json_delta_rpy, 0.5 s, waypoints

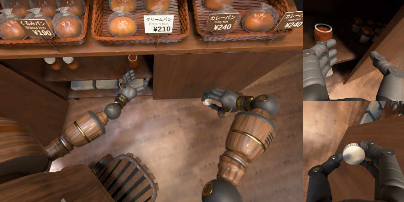R 653 34 542, -17 59 -79, 5 81 59, 42, tips 0 -30 144, 23 19 146, 0 30 146, -23 19 146. L 507 361 480, 92 28 -26, 35 -90 26, 74, tips 0 46 144, 23 -45 147, 0 -45 147, -23 -45 146. Camera 311 55 1254, 19 21 -96, 74 -68 0

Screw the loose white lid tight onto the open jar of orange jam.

{"right": {"position": {"x": 18.4, "y": -34.9, "z": 0.9}, "rotation": {"roll": -16.0, "pitch": -8.2, "yaw": 13.2}, "grip": 0.22, "thumb": {"thumb_x": 0.0, "thumb_y": 31.3, "thumb_z": -13.2}, "index": {"index_x": 0.0, "index_y": -18.5, "index_z": -6.9}, "middle": {"middle_x": 0.0, "middle_y": -19.8, "middle_z": -5.0}, "ring": {"ring_x": 0.0, "ring_y": -17.5, "ring_z": -6.8}}, "left": {"position": {"x": 7.9, "y": 58.5, "z": -28.7}, "rotation": {"roll": 7.7, "pitch": 2.4, "yaw": 20.9}, "thumb": {"thumb_x": 0.0, "thumb_y": 0.4, "thumb_z": 0.0}, "index": {"index_x": 0.0, "index_y": -0.1, "index_z": -0.2}, "middle": {"middle_x": 0.0, "middle_y": -0.1, "middle_z": -0.2}, "ring": {"ring_x": 0.0, "ring_y": -0.3, "ring_z": 0.0}}}
